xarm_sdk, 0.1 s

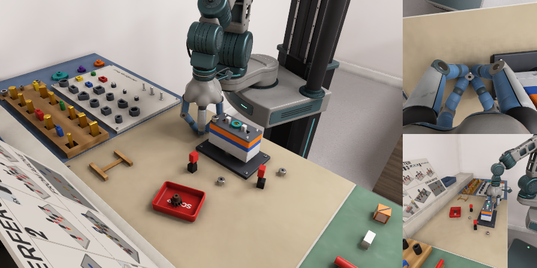R 394 194 18, 0 0 -100, 49 87 0, 13, tips 0 -16 157, 16 0 157, 0 16 158, -16 0 157. Base. Camera 740 841 537, -38 -71 -60, -89 45 3
arm.set_servo_cartesian([393.5, 194.0, 18.2, 179.9, 0.1, 150.4])
arm.set_gripper_position(69)
arm.move_thumb(0.0, -16.5, 156.8)
arm.move_index(15.7, 0.0, 157.2)
arm.move_middle(0.0, 15.6, 157.6)
arm.move_ring(-16.3, 0.0, 157.2)
base.move(0.0, 0.0, 0.0)

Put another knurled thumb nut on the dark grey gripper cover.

arm.set_servo_cartesian([393.6, 194.1, 37.1, 179.9, 0.1, 153.4])
arm.set_gripper_position(1)
arm.move_thumb(0.0, -11.5, 154.1)
arm.move_index(7.7, 0.0, 153.2)
arm.move_middle(0.0, 7.7, 153.7)
arm.move_ring(-7.6, 0.0, 153.0)
base.move(0.2, 0.1, 0.0)
